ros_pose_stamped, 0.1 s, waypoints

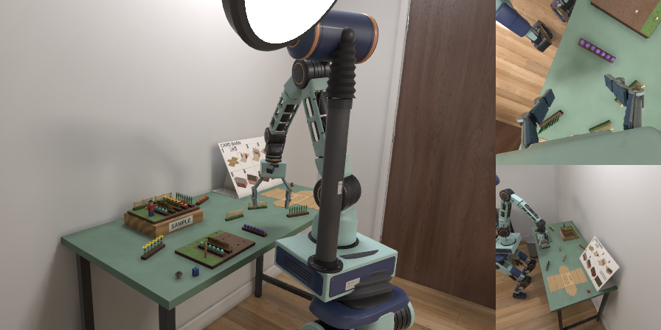R 415 -39 94, 0 0 -100, 45 89 1, 115. Base. Camera -677 740 554, 83 -51 -22, -51 -86 3
pose: {position: {x: 0.4146, y: -0.0391, z: 0.0935}, orientation: {x: 0.232, y: 0.973, z: 0.003, w: 0.000}}
gripper: {position: 0.1148}
base: {forward: 0.0000, left: 0.0000, turn_left: 0.000}

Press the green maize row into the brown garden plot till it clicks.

pose: {position: {x: 0.4303, y: -0.0839, z: 0.0931}, orientation: {x: 0.181, y: 0.983, z: -0.002, w: 0.004}}
